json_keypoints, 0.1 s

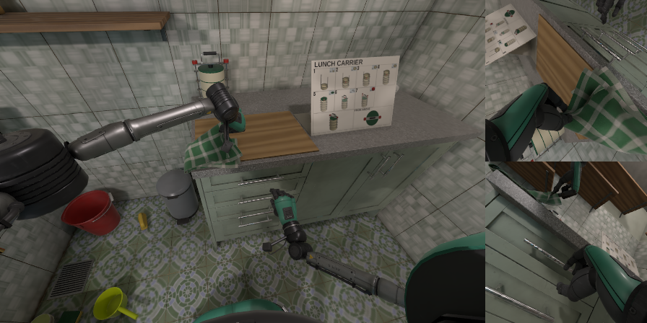R 473 -224 781, 85 1 -53, 53 0 85, 17, tips 15 25 124, 15 69 125, 6 44 74, -10 40 66, -21 39 59. L 623 -63 1017, 62 42 -66, -23 90 36, 0, tips 13 -40 125, 16 -52 126, 7 -45 62, -10 -43 56, -22 -42 51. Base. Head -12 42. Camera 104 -17 1383, 69 -15 -71, -21 -98 1
{"right": {"points": [371.9, -225.7, 845.0, 463.7, -224.0, 765.6, 483.2, -224.0, 796.6], "thumb": [14.9, 24.6, 124.1], "index": [15.3, 68.8, 125.4], "middle": [6.4, 43.6, 73.9], "ring": [-10.1, 40.5, 65.8], "little": [-21.4, 38.6, 59.2]}, "left": {"points": [548.6, -114.0, 1096.8, 620.7, -54.2, 1021.1, 625.3, -72.3, 1013.8], "thumb": [13.0, -39.9, 124.7], "index": [16.5, -51.9, 125.8], "middle": [6.6, -45.2, 62.4], "ring": [-9.9, -43.5, 55.6], "little": [-21.8, -41.8, 50.5]}, "base": [0.0, 0.0, 0.000], "head": [-0.208, 0.734]}

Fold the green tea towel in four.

{"right": {"points": [371.8, -225.7, 845.0, 463.6, -224.0, 765.6, 483.2, -224.0, 796.7], "thumb": [15.2, 24.2, 124.3], "index": [15.2, 69.0, 125.3], "middle": [6.4, 43.6, 73.7], "ring": [-10.2, 40.6, 65.5], "little": [-21.0, 38.6, 59.2]}, "left": {"points": [547.7, -132.0, 1074.7, 620.4, -67.9, 1003.2, 625.0, -85.7, 994.7], "thumb": [17.5, -60.9, 116.6], "index": [20.5, -31.5, 117.0], "middle": [6.6, -45.2, 62.7], "ring": [-10.3, -43.0, 55.6], "little": [-21.4, -41.5, 50.8]}, "base": [0.0, 0.1, 0.000], "head": [-0.207, 0.731]}
